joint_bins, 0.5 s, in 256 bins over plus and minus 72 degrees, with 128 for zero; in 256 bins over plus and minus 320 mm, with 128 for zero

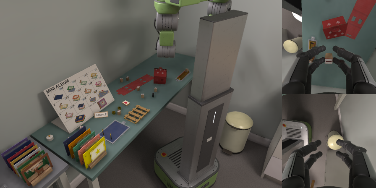R joints 69 -25 63 54 37 -113 48, 215 -537 95, 0 -1 -100, 16 -99 1, 39, tips 18 -28 147, 18 27 147, -18 27 146, -18 -27 147. L joints -39 6 50 55 124 143 15, 449 -95 216, 0 -1 -100, 85 53 -1, 17, tips 18 17 147, 18 -16 146, -18 -17 147, -18 17 147. Torso joints 842. Base. Camera -789 920 925, 70 -43 -56, -54 -84 -2

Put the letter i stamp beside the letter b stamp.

126 123 131 132 128 127 130 79 128 128 128 128 128 128 128 128 128 128 128 128 131 125 130 130 129 129 125 34 128 128 128 128 128 128 128 129 128 128 128 128 128 119 93 113
